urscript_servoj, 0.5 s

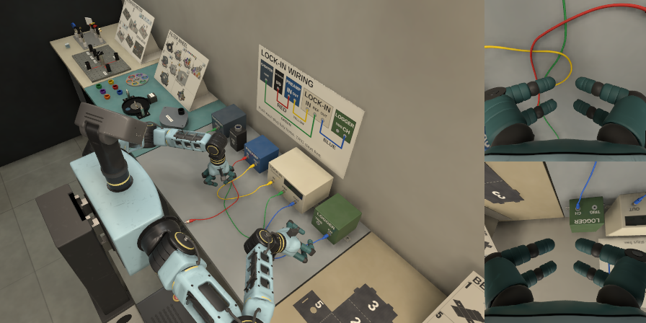R joints 41 94 -61 141 18 -56 -5, 475 -331 195, 81 -12 -57, 14 99 0, 24, tips 19 -20 109, 19 20 109, -19 19 109, -19 -20 109. L joints 51 35 -62 105 60 -99 38, 445 128 76, 1 0 -100, -94 35 -1, 23, tips 19 20 109, 19 -20 109, -19 -20 109, -19 19 109. Torso joints 771. Base. Camera -59 -693 1194, 42 55 -72, 80 -60 0
servoj([0.7181, 1.6383, -1.0649, 2.4685, 0.3182, -0.9753, -0.0955]) # right
rq_move(201) # right
set_thumb([0.019, -0.020, 0.109]) # right
set_index([0.019, 0.020, 0.109]) # right
set_middle([-0.019, 0.019, 0.109]) # right
set_ring([-0.019, -0.020, 0.109]) # right
servoj([0.8889, 0.6183, -1.0856, 1.8241, 1.0440, -1.7307, 0.6650]) # left
rq_move(202) # left
set_thumb([0.019, 0.020, 0.109]) # left
set_index([0.019, -0.020, 0.109]) # left
set_middle([-0.019, -0.020, 0.109]) # left
set_ring([-0.019, 0.019, 0.109]) # left
set_torso([0.771])
set_base([0.000, 0.000, 0.0000])

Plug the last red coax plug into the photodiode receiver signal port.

servoj([0.7175, 1.6364, -1.0654, 2.4674, 0.3167, -0.9761, -0.0954]) # right
rq_move(200) # right
set_thumb([0.019, -0.021, 0.109]) # right
set_middle([-0.019, 0.020, 0.109]) # right
servoj([0.7559, 0.6024, -1.1070, 2.1328, 0.9761, -1.8379, 1.8071]) # left
set_index([0.019, -0.019, 0.109]) # left
set_middle([-0.019, -0.019, 0.109]) # left
set_base([0.000, 0.000, -0.0001])
